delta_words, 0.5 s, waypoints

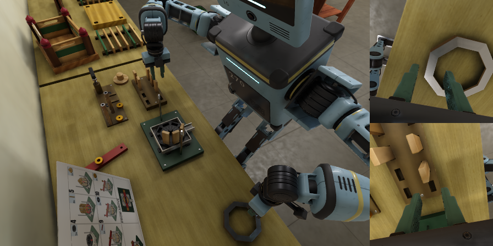R -107 607 747, 0 100 -1, 92 0 40, 32. L 255 690 189, 0 100 0, -77 0 -64, 40. Base. Camera 1566, 2 79 61, 100 -3 0

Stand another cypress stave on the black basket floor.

R left 18 down 16 away 19 ccw 4 L right 0 B500500500
